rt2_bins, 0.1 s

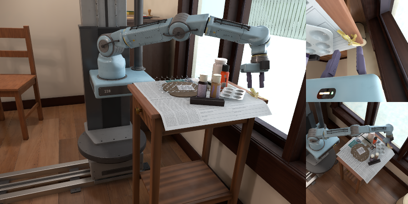R 614 514 532, 38 -7 -92, 17 99 -1, 42. Base. Camera 1361 -223 833, -87 31 -38, 33 94 3

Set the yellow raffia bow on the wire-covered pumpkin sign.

0 131 127 121 128 128 128 106 128 128 128
